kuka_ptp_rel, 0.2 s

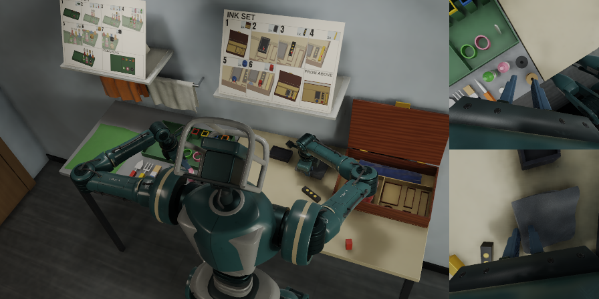R joints 75 22 -95 79 71 -72 -24, 531 -86 25, 14 1 -99, 99 -9 14, 18. L joints 90 98 -90 132 96 -76 -12, 316 347 181, 14 -21 -97, -70 -71 5, 31. Torso joints 429. Base. Camera -568 -419 1512, 56 36 -75, 39 -91 -15

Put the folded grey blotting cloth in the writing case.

R: PTP_REL {A1 -0.11, A2 0.27, A3 -0.09, A4 0.91, A5 -0.32, A6 -0.06, A7 0.68}
R: GRIP(25.9)
